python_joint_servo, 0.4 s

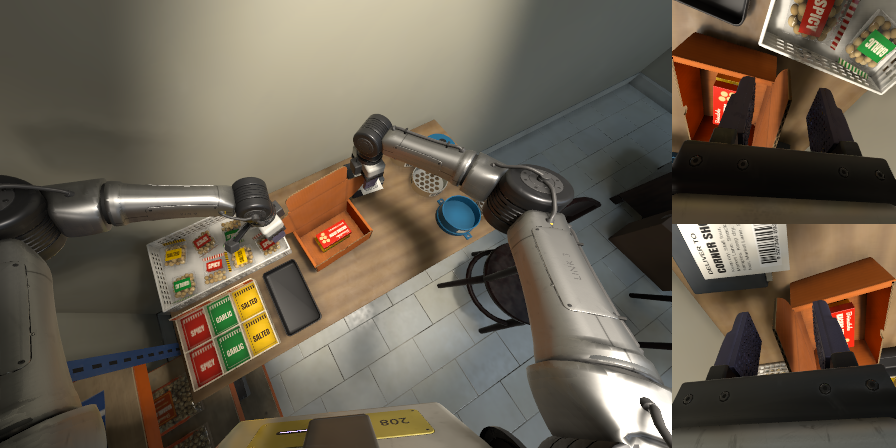R joints 72 23 -88 73 75 -80 -59, 604 -124 183, 0 0 -100, -94 -34 0, 49. L joints 89 35 -119 109 -101 63 -157, 456 154 183, 0 0 -100, 81 59 0, 49. Torso joints 472. Base. Head -5 69. Camera 216 -5 795, 36 -3 -93, -8 -100 0
right.servo_j([1.256, 0.405, -1.543, 1.279, 1.318, -1.395, -1.030])
right.gripper.move(0.049)
left.servo_j([1.555, 0.610, -2.072, 1.908, -1.768, 1.101, -2.733])
left.gripper.move(0.049)
torso.move(0.472)
base.move(0.000, 0.000, 0.000)
head.move(-0.081, 1.197)

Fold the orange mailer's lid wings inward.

right.gripper.move(0.000)
left.servo_j([1.555, 0.611, -2.072, 1.909, -1.769, 1.101, -2.732])
left.gripper.move(0.000)
